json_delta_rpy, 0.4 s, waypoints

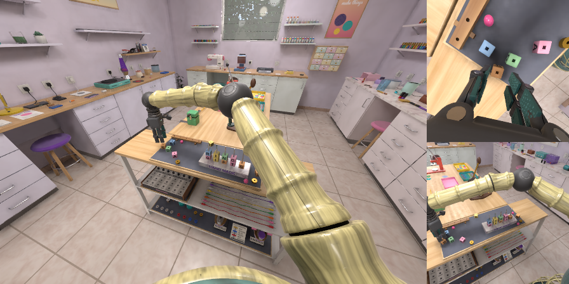R 904 146 91, -1 0 -100, -98 19 1, 40. Base. Head -12 36. Camera 137 -17 578, 79 -17 -59, -21 -98 0

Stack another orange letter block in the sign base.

{"arm": {"position": {"x": 2.3, "y": 1.2, "z": -48.1}, "rotation": {"roll": 0.4, "pitch": -0.5, "yaw": 0.2}}}
